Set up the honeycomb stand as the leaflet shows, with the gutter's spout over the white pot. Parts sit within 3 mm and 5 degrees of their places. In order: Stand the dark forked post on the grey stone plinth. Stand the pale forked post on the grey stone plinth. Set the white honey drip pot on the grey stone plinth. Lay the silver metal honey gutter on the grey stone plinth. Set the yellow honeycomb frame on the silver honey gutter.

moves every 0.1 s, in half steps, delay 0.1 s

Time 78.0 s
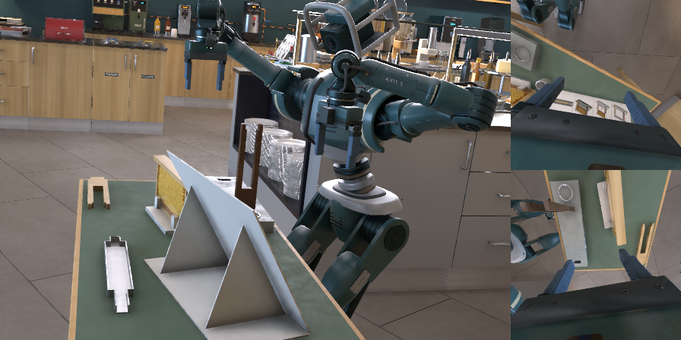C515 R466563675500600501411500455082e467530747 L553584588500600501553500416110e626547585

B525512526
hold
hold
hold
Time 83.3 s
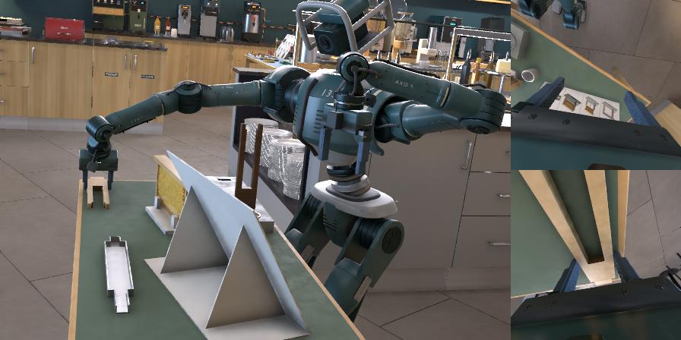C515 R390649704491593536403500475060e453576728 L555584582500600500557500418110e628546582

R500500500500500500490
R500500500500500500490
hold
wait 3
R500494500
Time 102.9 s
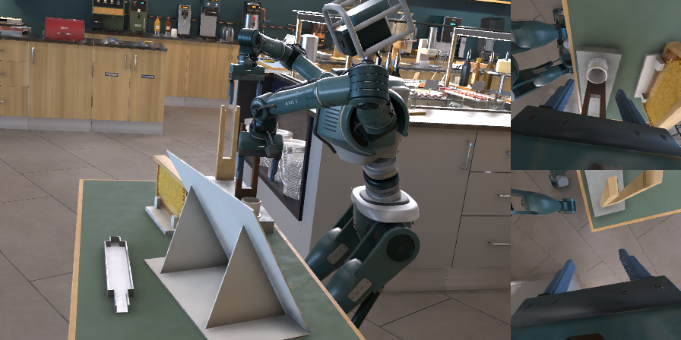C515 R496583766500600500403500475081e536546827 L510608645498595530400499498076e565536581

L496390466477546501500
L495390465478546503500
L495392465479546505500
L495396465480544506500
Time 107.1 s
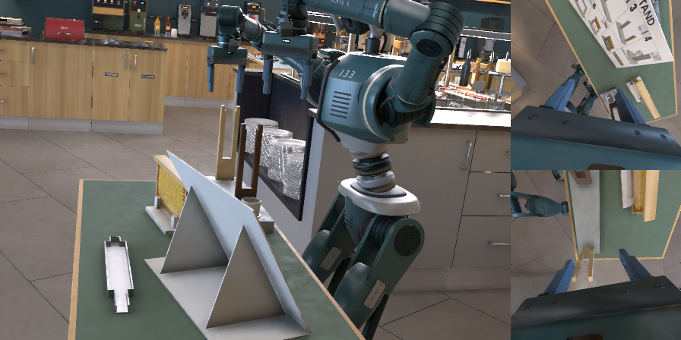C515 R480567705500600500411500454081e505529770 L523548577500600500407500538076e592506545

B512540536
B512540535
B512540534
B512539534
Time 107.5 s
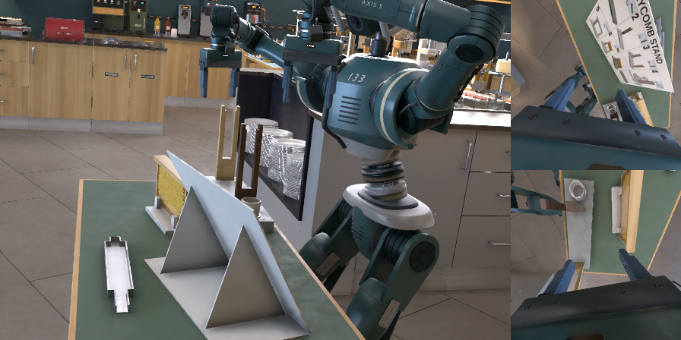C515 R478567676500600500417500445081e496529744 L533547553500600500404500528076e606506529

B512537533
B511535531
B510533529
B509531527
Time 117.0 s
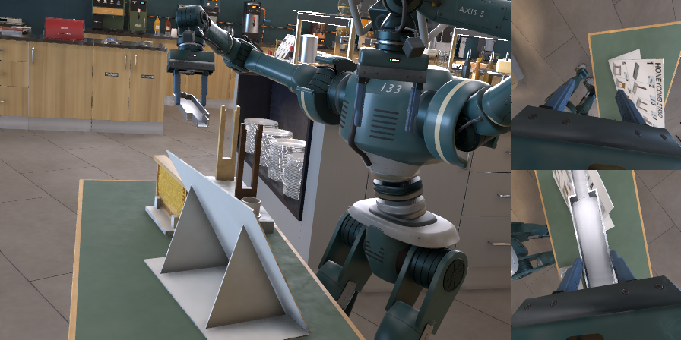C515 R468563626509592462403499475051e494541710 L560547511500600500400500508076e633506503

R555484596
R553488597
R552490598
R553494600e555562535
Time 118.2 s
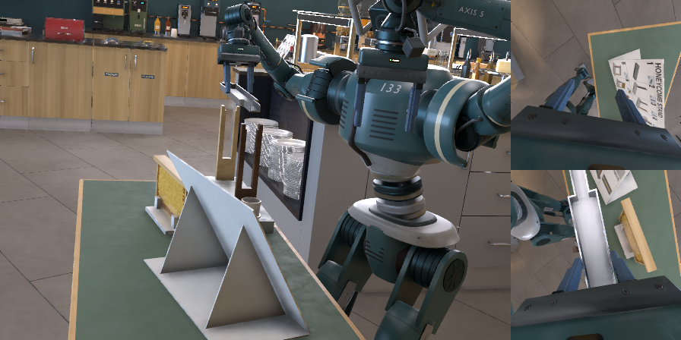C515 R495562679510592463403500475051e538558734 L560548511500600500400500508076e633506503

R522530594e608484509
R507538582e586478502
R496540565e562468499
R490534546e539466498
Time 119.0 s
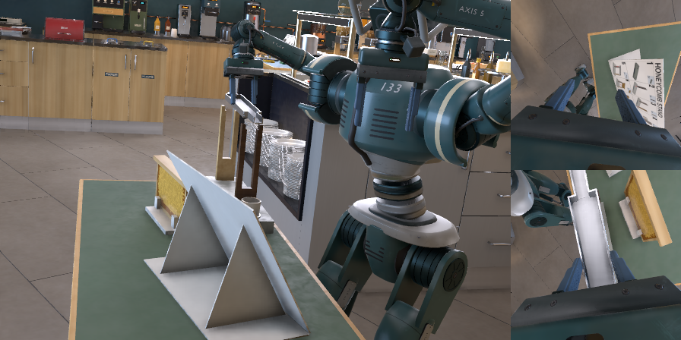C515 R496573700509593464403500475051e560549735 L560548511500600500400500508076e633506503

hold
hold
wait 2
L493502512502502503505
L485506525507504507509
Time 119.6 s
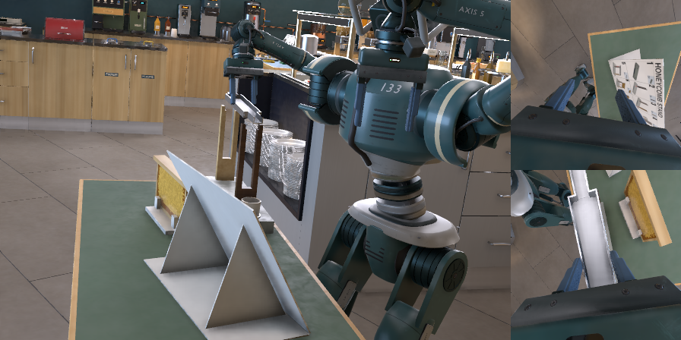C515 R496573700509593464403500475051e560549735 L559548512499600500400499509081e633506503

L473512545513506513500
L464516561520510518505
L455520576523512523500
L453520585525512526505
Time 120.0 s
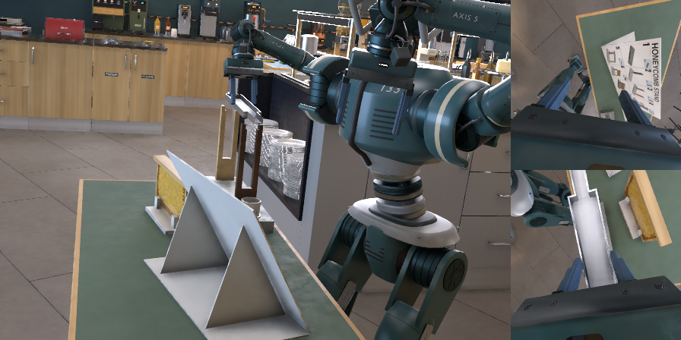C515 R496573700509593464403500475051e560549735 L552551524488598513402486515090e632507502

L451520589528512527500
L450518590528514527504
L448518588528514527500
L448518588528514527505
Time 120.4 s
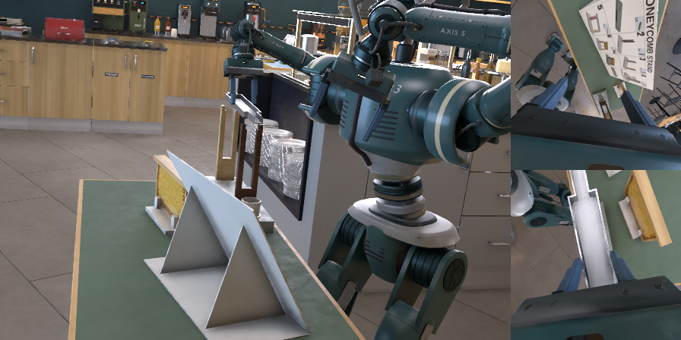C515 R496573700509593464403500475051e560549735 L542555542472590533408465519099e628509500

L451518589528514527500
L451516589526514528505
L451516589526512528500
L453516587528514527500
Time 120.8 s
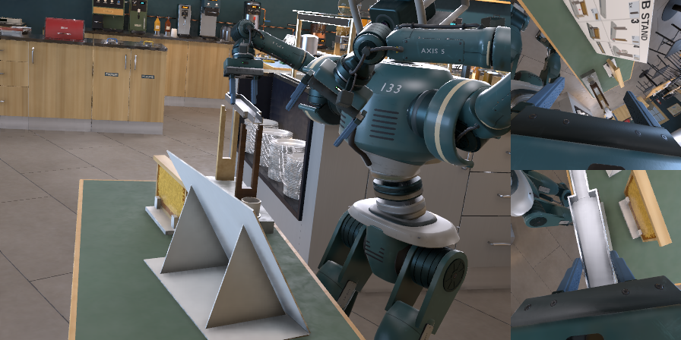C515 R496573700509593465403500475051e560549735 L532558560460576552419445519109e620512497

L457516580527512525500
L461512570523510523500
L471508553517508518500
L480506535511506512500
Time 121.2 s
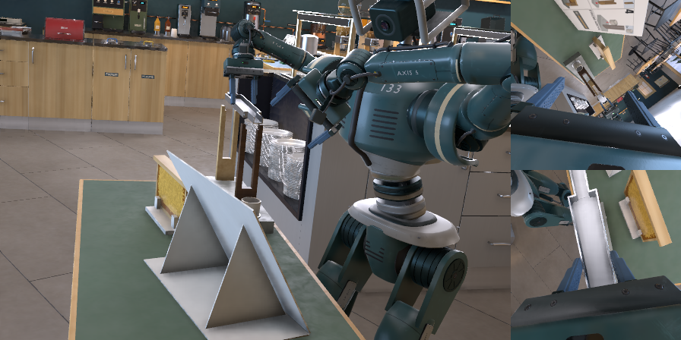C515 R496573700509593464403500475051e560549735 L524561575455560566430431515109e609516495

L491504516
hold
L500498500
hold
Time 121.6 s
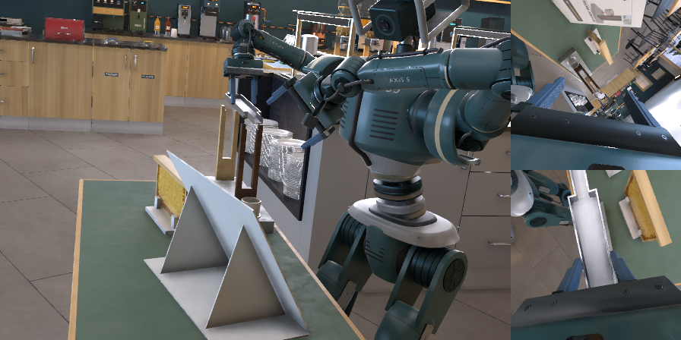C515 R496573700509593464403500475051e560549735 L523561577454558568432428515109e607517495

hold
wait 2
R498512501e509490499
R498524504501500502500e515482497
R499528503e515488497 L500500500
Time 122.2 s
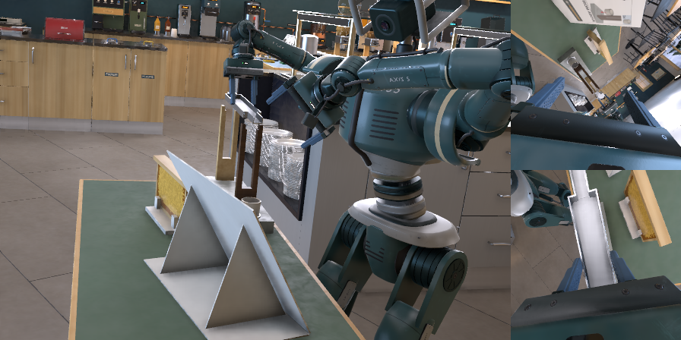C515 R496575700509593464403500475051e561548735 L523561577454558568432428515109e607517495

R500528500e513496498
R500528500
R500526500
R500528500
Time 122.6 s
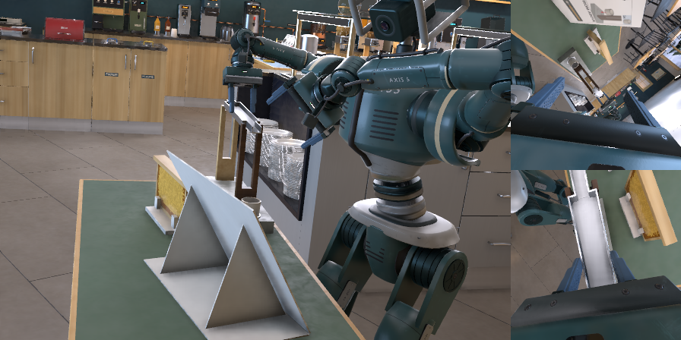C515 R496581700509593465403500475051e563548734 L523561577454558568432428515109e607518495

R502526499
R500516500
R500504500
hold
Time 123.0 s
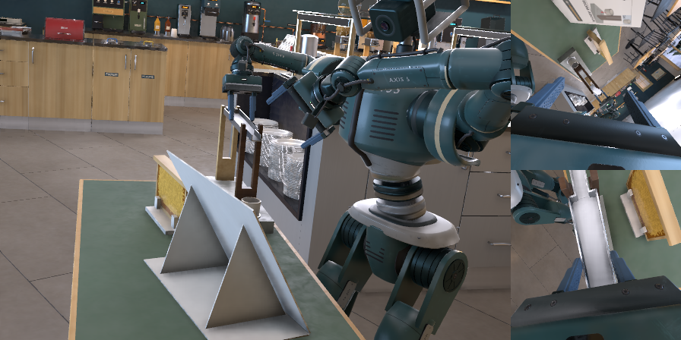C515 R496585700508593465403499475051e564548734 L523561577454558568432428515109e607518495

hold
hold
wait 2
R498522501
R498548501
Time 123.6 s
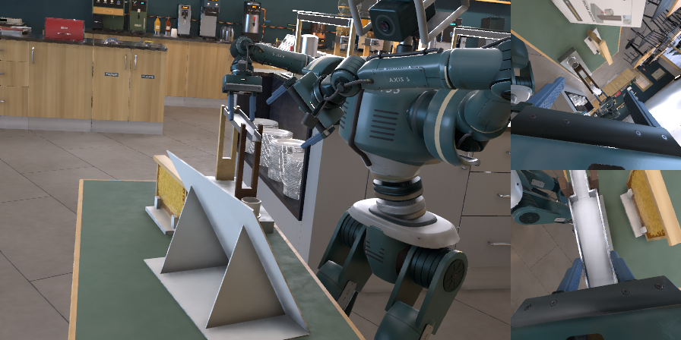C515 R496587700509593465403500475051e564549734 L523561577454558568432428515109e607518495

R500572500
R501586502e506520501
R501592502e504524499 Le500498500
R500588500e500522500 Le498498501
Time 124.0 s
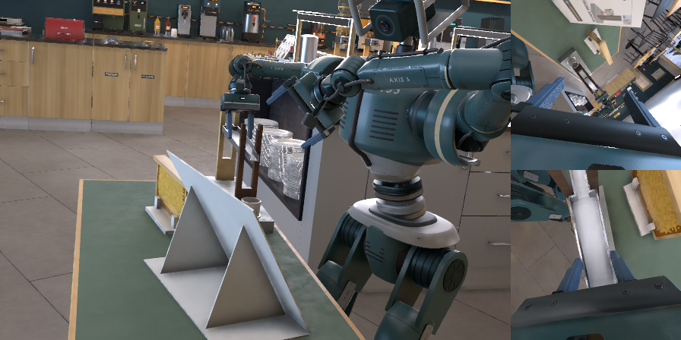C515 R496604701509593465403500475051e565553734 L523561577454558568432428515109e607518495

R502578499e497516499
R502568499e497516499
R500550500
R500534500
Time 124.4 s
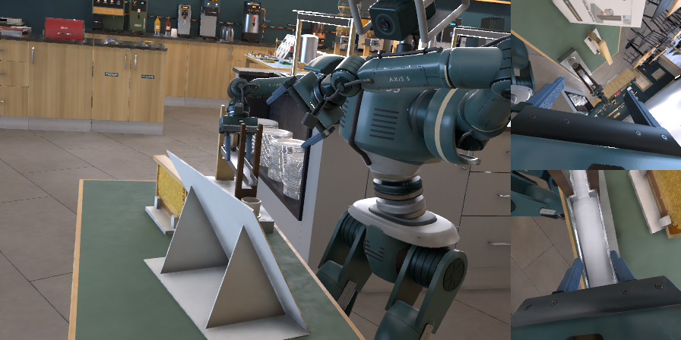C515 R496618700509593465403500475051e564556734 L523561577454558568432428515109e607517495

R500522500
R500516500
R500510500
hold
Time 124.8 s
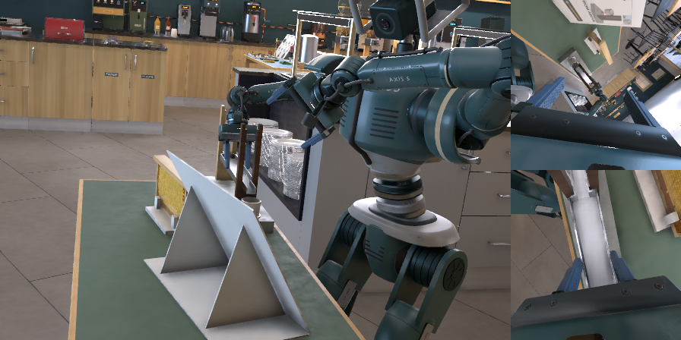C515 R496622700509593465403500475051e564556734 L523561577454558568432428515109e607517495

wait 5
R500498500
R500494500
R499494503
hold
R499502503
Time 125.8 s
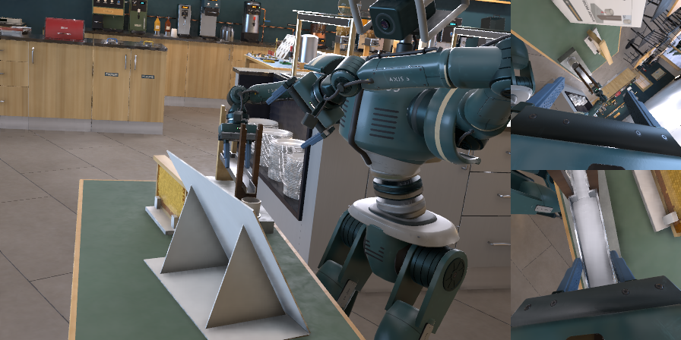C515 R496622701509593465403500475051e564556734 L523561577454558568432428515109e607517495

R500506500
hold
R500502500
hold
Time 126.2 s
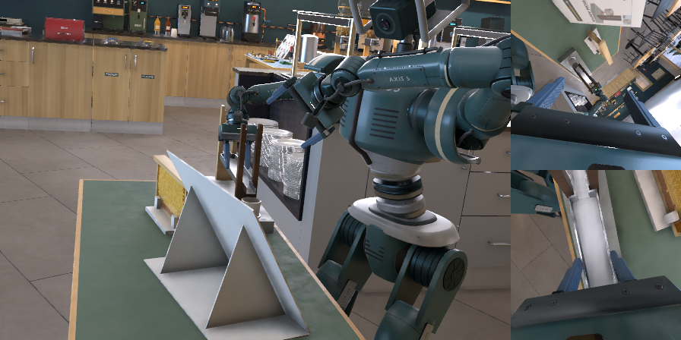C515 R496622701509593465403500475051e564556734 L523561577454558568432428515109e607517495

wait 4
R500502500500500500523
hold
hold
hold
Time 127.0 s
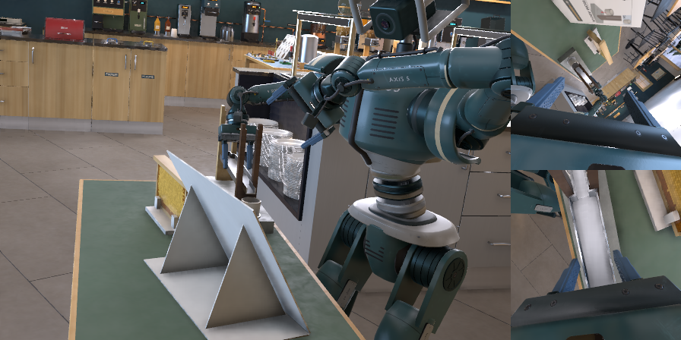C515 R496622701509593465403500475071e564556734 L523561577454558568432428515109e607517495

hold
hold
R499496503
R499490503
R498476508
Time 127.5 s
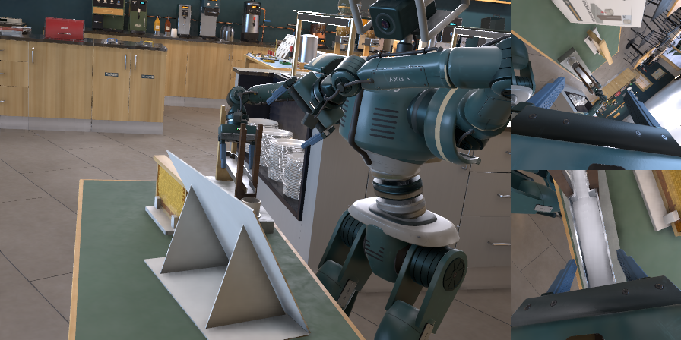C515 R496622701509593465403500475074e564556734 L523561577454558568432428515109e607517495

R497458514e504496499
R489446512
R478440500500498500500
R464442479500496500484
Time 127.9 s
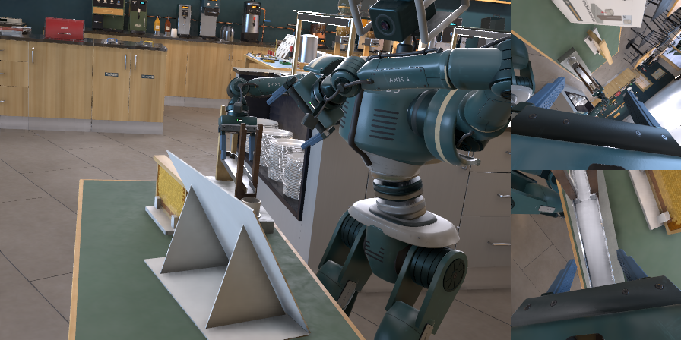C515 R494613703508593465403499475074e563554734 L523561577454558568432428515109e607517495

R450452454500494500500
R440462432502492499500e411498504
R433470419502490499500e399500501
R429474413500490500500e392496493
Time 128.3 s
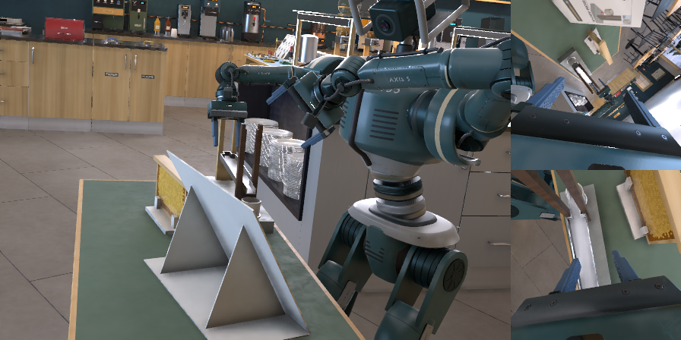C515 R484603693511594466405500470058e546553735 L523561577454558568432428515109e607517495

R428476411500492500500e388496484
R429480413501492502500e388498474
R428484411501490502500e390498466
R429494413501490502500e394498458
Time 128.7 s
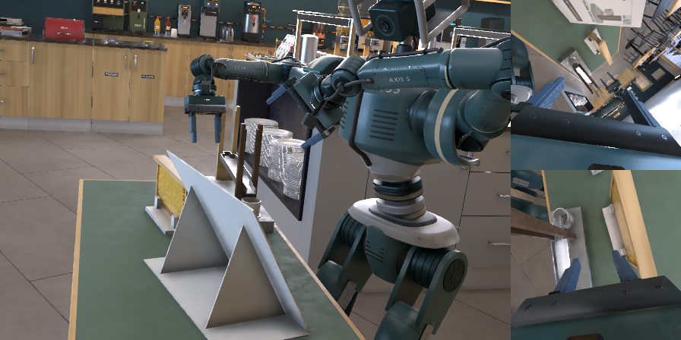C515 R469599674513594468407500464058e523552730 L523561577454558568432428515109e607517495

R435508421500492500500
R447524432500494500500
R464538450499496503500
R480540470499496503500
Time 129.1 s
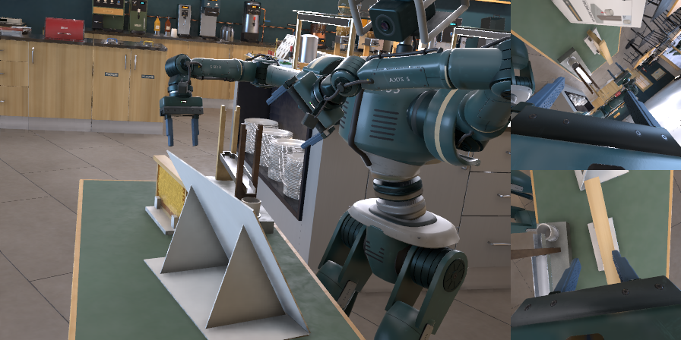C515 R456601658515594469409501459058e506551721 L523561577454558568432428515109e607517495

R492532488
R499520496
R502510499
hold
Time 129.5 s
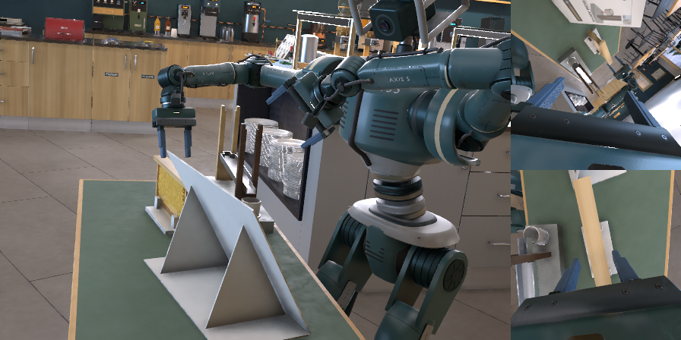C515 R455607655515594469410500457058e505552720 L523561577454558568432428515109e607517495

hold
R500508500
R501518497
R501530494
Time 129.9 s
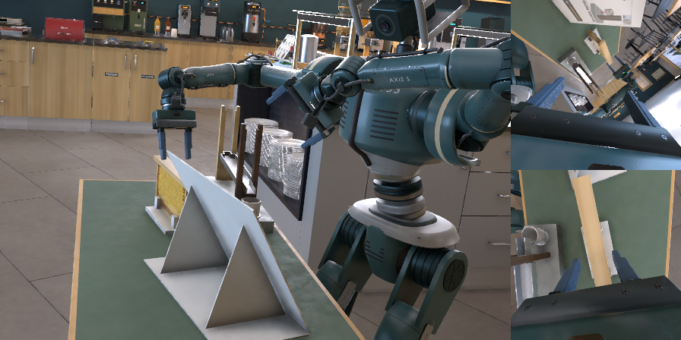C515 R455609655514594469410500457058e505552720 L523561577454558568432428515109e607517495

R501536494
R501540494
R501538494
R501532494
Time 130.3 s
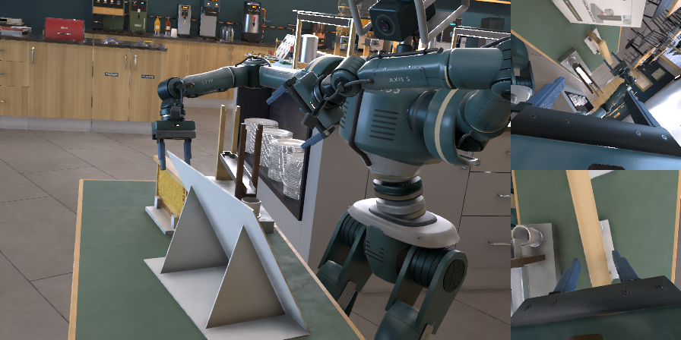C515 R455617654515594469410500457058e503552719 L523561577454558568432428515109e607517495

R501522497
R500512500
R500504500
hold
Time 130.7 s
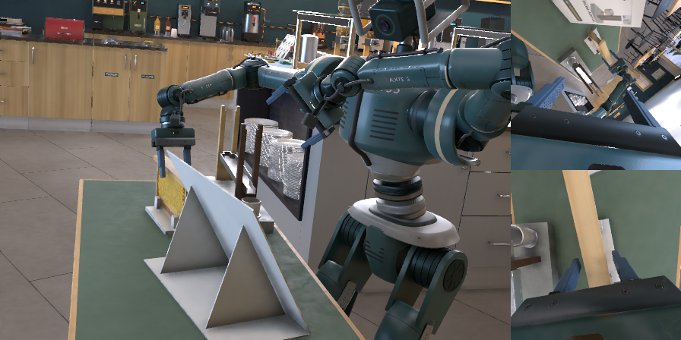C515 R455620653514594469410500457058e503552719 L523561577454558568432428515109e607517495

hold
R500500500500500500460
R500500500500500500460
R500500500500500500460
R500500500500500500460
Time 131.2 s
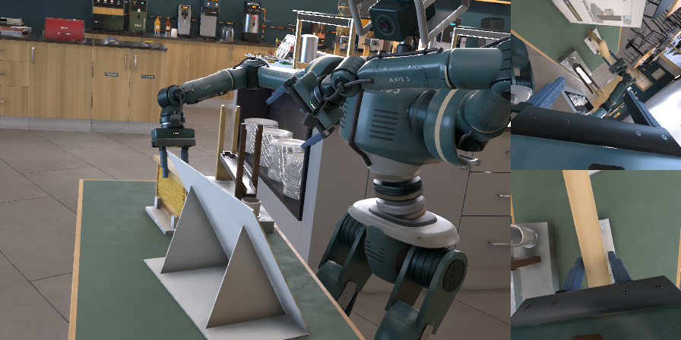C515 R455620653514594469410500457036e503552719 L523561577454558568432428515109e607517495

R500500500500500500464
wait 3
R500492500
R500484500
R500464500
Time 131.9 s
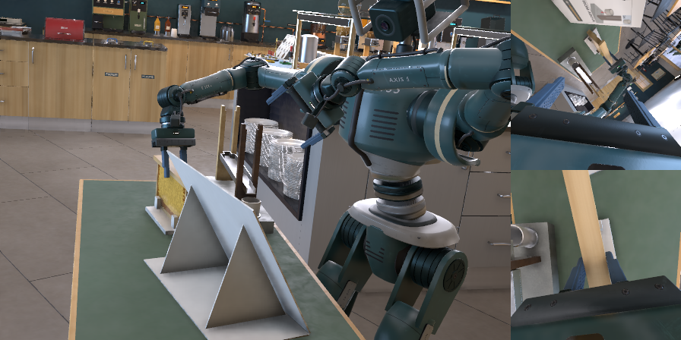C515 R455619653515594469410500457036e503552719 L522561577454558568432429515109e607517495

R501442497
R500418500
R501406502500502500500
R504396507
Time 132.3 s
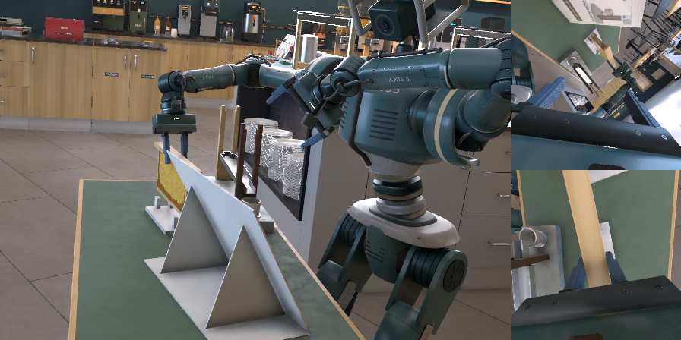C515 R455605654515594469409500458036e504551720 L522561577454558568432428515109e607517495

R509394510498504501500
R515390519497506499500
R522390526497506499500
R528394534500504500500
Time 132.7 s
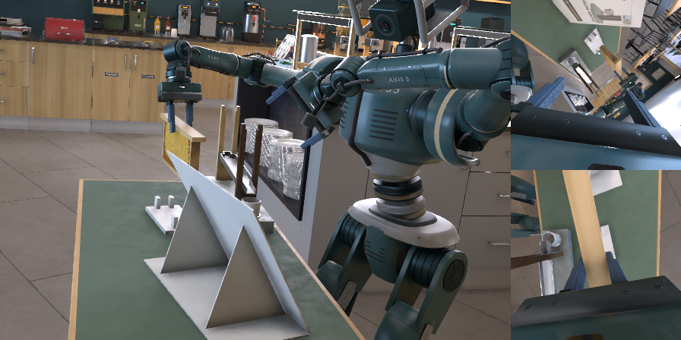C515 R458583657514594468408500461036e507550722 L522561577454558568432428515109e607517495

R534396540500504500500
R537400545498506501500e517504510
R539406546498506501500e515504512
R531430539e514502507
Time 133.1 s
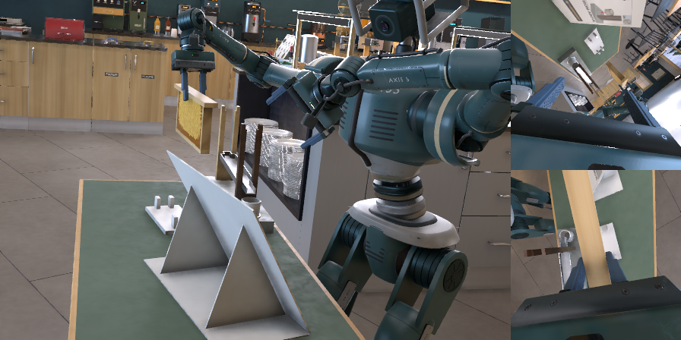C515 R466563667512594468406500465036e510551724 L523561577454558568432429515109e607518495

R522454529500502500500e516488509 Le500496500
R516468520e520478508
R516468520500502500500e523472509
R518464519498502501500e527468511
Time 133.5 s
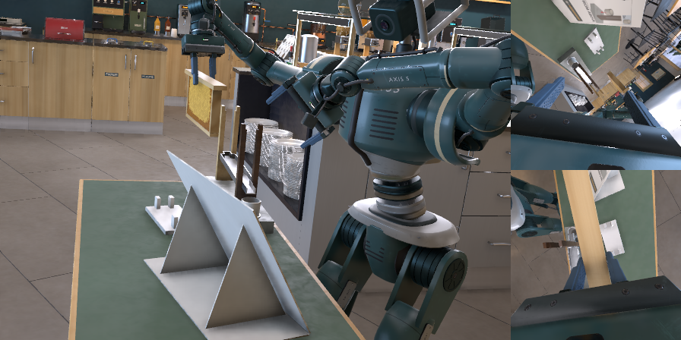C515 R470556672512594468406500466036e514547726 L522561577454558568432428515109e607517495

R522460526e536464514
R535444544498504501500e558446518
R549432561500506500500e584430521
R558430572500508500500e602422515
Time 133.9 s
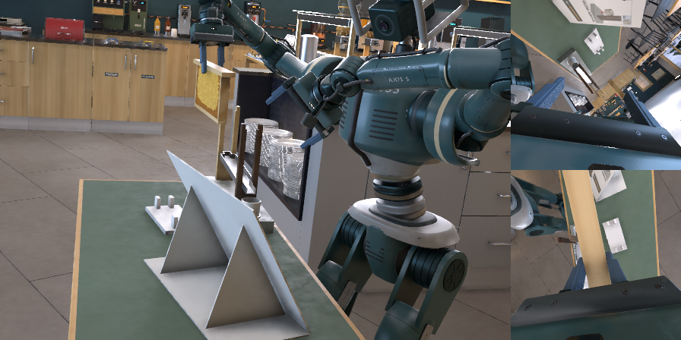C515 R477546681511594467405501468036e526536729 L522561577454558568432429515109e607517495

R562442574501506502500e609430508
R563464576501506502500e612444501
R559488573500506500500e605466499
R550516563500506500500e583496502
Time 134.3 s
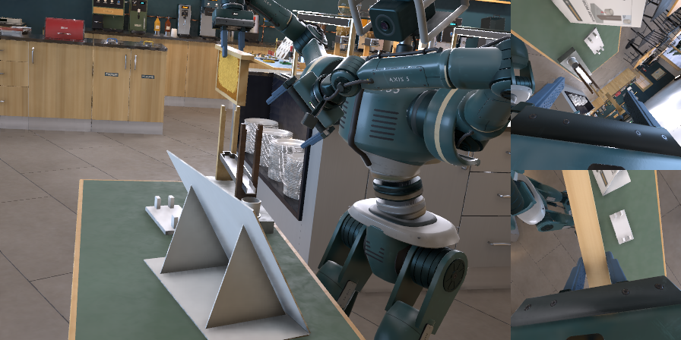C515 R489539696509594467404500472036e548524730 L523561577454558568432428515109e607517495

R537532547500504500500e558520507
R522534529e536524507
R512526514
hold
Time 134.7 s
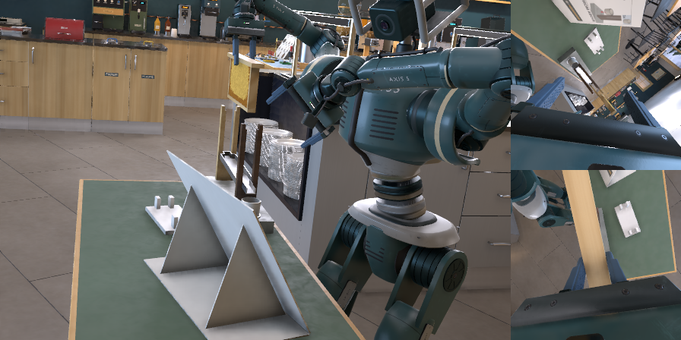C515 R495546703509594467403500474036e557528732 L522561577454558568432428515109e607517495

R502500499500502500500
hold
hold
hold
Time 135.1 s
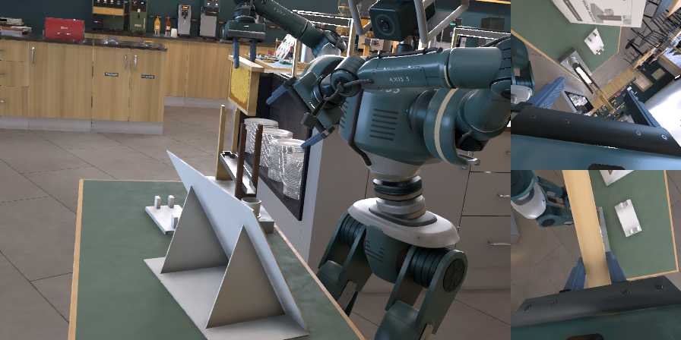C515 R495547703509594467403500475036e557529732 L522561577454558568432428515109e607517495

hold
R500494500
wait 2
R501506502
R502516503
R502522503
R501524502
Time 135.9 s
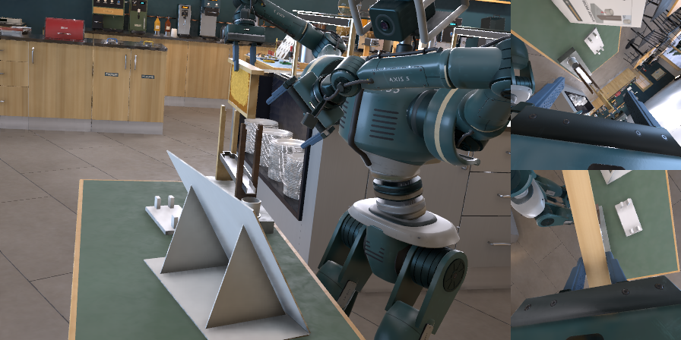C515 R495551703509594467403500475036e558530732 L522561577454558568432428515109e607517495

R500534500
R502544499
R503558501
R503572501
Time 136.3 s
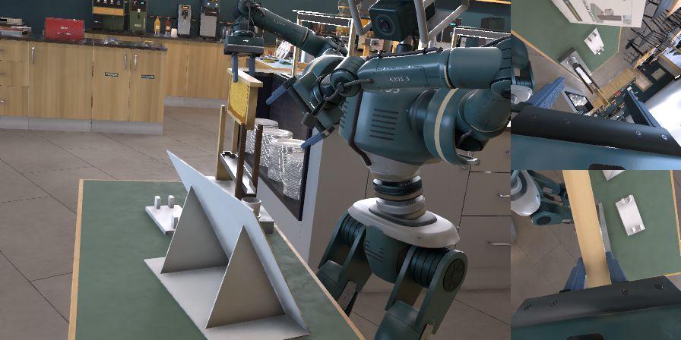C515 R495561703508594467403500475036e561534733 L522561577454558568432428515109e607517495

R500580500
R500580500
R502564499
R503544501
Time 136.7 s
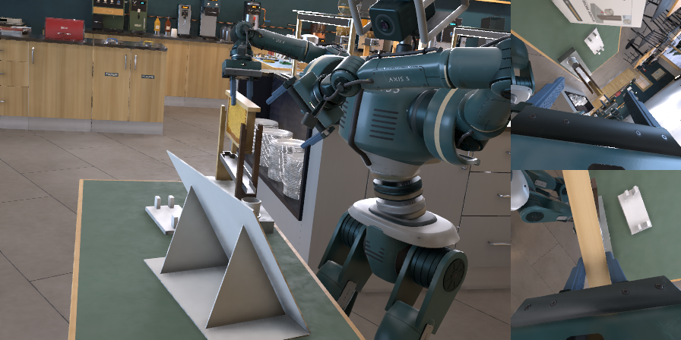C515 R495578703508594467403500475036e564540733 L522561577454558568432429515109e607517495

R503520501
hold
hold
R500494500
hold
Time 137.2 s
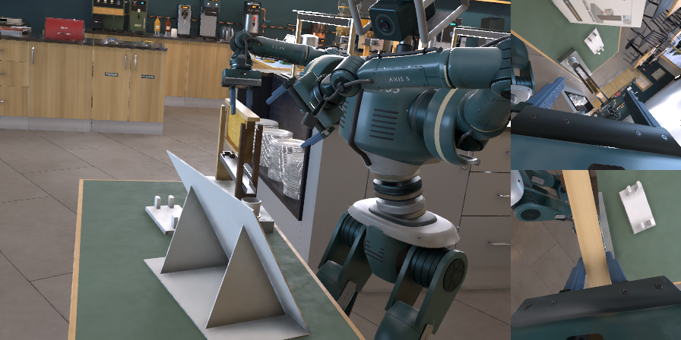C515 R495581704509594467403500475036e564540733 L522561577454558568432428515109e607517495

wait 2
R500498500
R500504500498500501500
R500508500
R501512502
R500512500
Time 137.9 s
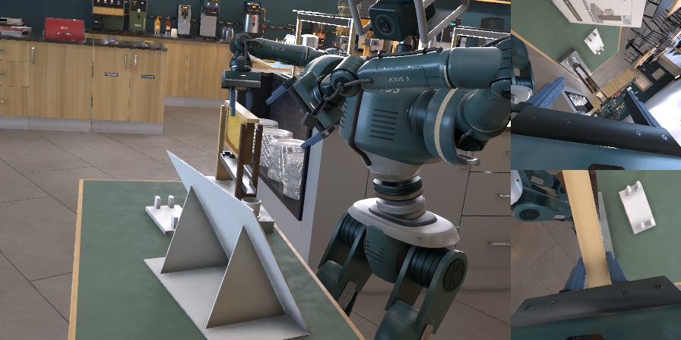C515 R495583704508594466403499475036e565541733 L522561577454558568432428515109e607517495

R502512499
R502510499
R500508500
R500502500
